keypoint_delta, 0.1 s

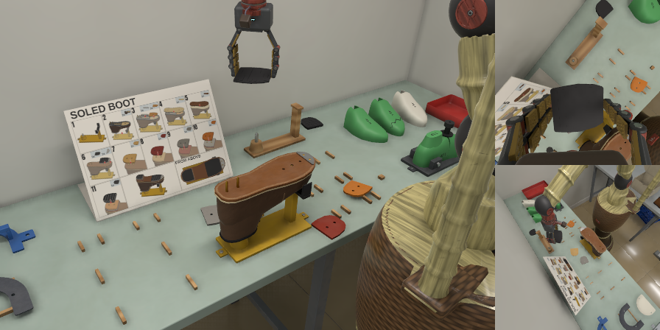R 31 502 1202, 4 100 5, 97 -3 -23, 95. Base. Camera 835, 1 56 83, 100 -2 0

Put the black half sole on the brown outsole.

R523490438500500475497499519 B500500500
